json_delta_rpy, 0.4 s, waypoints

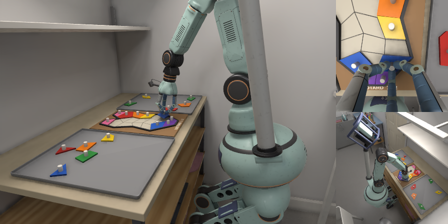R 313 -78 52, 19 4 -98, -54 -83 -14, 8, tips 0 -12 145, 10 6 146, -10 6 146. Base. Camera -13 917 404, 28 -90 -33, -96 -28 -4

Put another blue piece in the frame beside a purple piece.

{"arm": {"position": {"x": -1.3, "y": 1.3, "z": -6.4}, "rotation": {"roll": -0.3, "pitch": 0.6, "yaw": -0.5}, "grip": 0.00, "thumb": {"thumb_x": 0.0, "thumb_y": 14.4, "thumb_z": -7.2}, "index": {"index_x": -19.1, "index_y": -10.8, "index_z": -13.1}, "middle": {"middle_x": 19.1, "middle_y": -10.7, "middle_z": -12.1}}, "base": {"forward": 0.1, "left": -0.1, "turn_left": 0.0}}
